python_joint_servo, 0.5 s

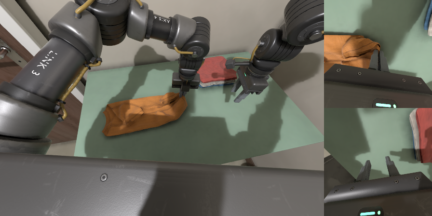R joints 123 40 -121 127 -69 15 -98, 435 -281 132, 0 0 -100, 100 0 0, 43. L joints 104 -13 -111 80 -68 17 4, 485 -76 51, 0 0 -100, -1 -100 0, 4. Torso joints 629. Base. Camera 118 3 529, 51 3 -86, 5 -100 0
right.servo_j([2.154, 0.705, -2.111, 2.211, -1.200, 0.265, -1.704])
right.gripper.move(0.043)
left.servo_j([1.810, -0.232, -1.944, 1.403, -1.182, 0.302, 0.066])
left.gripper.move(0.004)
torso.move(0.629)
base.move(0.000, 0.000, 0.000)

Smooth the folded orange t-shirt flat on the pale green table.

left.servo_j([1.754, -0.258, -1.958, 1.310, -1.192, 0.281, 0.171])
left.gripper.move(0.006)
